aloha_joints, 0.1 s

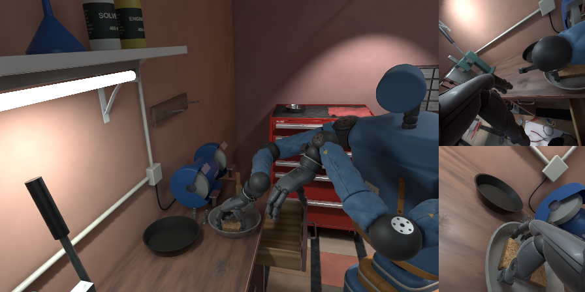R joints 79 38 -76 102 35 -101 100, 611 -239 152, 0 -1 -100, 73 -68 1, 46, tips 17 3 124, 27 88 125, 6 44 75, -13 40 67. L joints 92 4 -69 109 46 -116 86, 496 -47 316, 0 0 -100, -100 0 0, 96, tips 17 13 122, 29 -106 123, 6 -107 125, -18 -107 121. Torso joints 215. Camera 903 599 790, -28 -90 -34, -95 32 -5
[1.613, 0.068, -1.197, 1.908, 0.810, -2.020, 1.497, 1.00, 0.017, 0.013, 0.122, 0.029, -0.106, 0.123, 0.006, -0.107, 0.125, -0.018, -0.107, 0.121, 1.374, 0.660, -1.323, 1.785, 0.608, -1.771, 1.743, 0.48, 0.017, 0.003, 0.124, 0.027, 0.088, 0.125, 0.006, 0.044, 0.075, -0.013, 0.040, 0.067, 0.215]

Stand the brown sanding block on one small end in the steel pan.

[1.613, 0.067, -1.198, 1.908, 0.810, -2.020, 1.497, 1.00, 0.017, 0.013, 0.122, 0.029, -0.106, 0.124, 0.006, -0.107, 0.125, -0.018, -0.107, 0.121, 1.374, 0.661, -1.323, 1.785, 0.608, -1.771, 1.743, 0.39, 0.017, 0.009, 0.124, 0.027, 0.081, 0.125, 0.006, 0.044, 0.074, -0.013, 0.041, 0.067, 0.215]
